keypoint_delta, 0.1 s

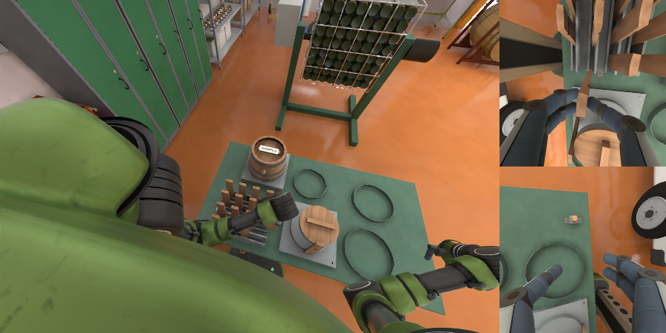R 694 739 -10, 11 94 -33, -26 -30 -92, 59, tips 0 -39 145, 12 37 146, -12 37 146. L 117 757 181, -7 98 -20, 33 21 92, 8, tips 0 13 144, 12 -12 146, -12 -13 146. Base. Camera 1004, 0 86 51, 100 0 0

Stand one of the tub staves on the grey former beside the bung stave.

R500500500502502504500499495t500500500i500500500m500500500 L560502440493498494493501511t500490495i500509497m500509497 B500500500
